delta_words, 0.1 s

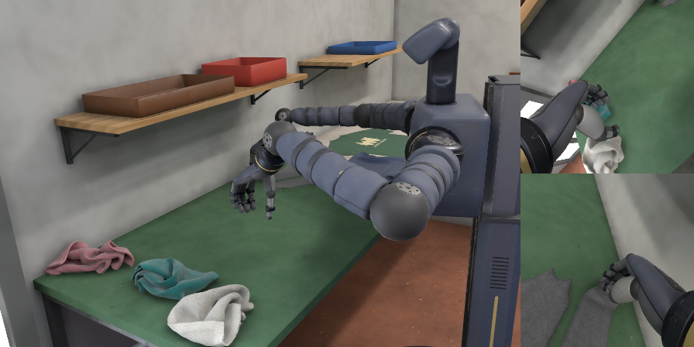R -26 603 1818, -1 100 0, -94 -1 -34, 0, tips 17 49 120, 23 59 126, 3 55 124, -12 51 122, -27 53 110. L -27 454 1078, 0 100 0, 63 0 -77, 52, tips 15 -13 124, 21 -80 125, 4 -80 125, -13 -81 122, -27 -83 109. Base. Camera 647, -2 32 95, 100 5 0

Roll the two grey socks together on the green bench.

R right 8 up 16 near 1 tipaway 0t505529481i496473488m502488494r500499500l500499500 L right 0 tipaway 0 open 1t500500500i500500500m500501500r500500500l500500500 B500500500
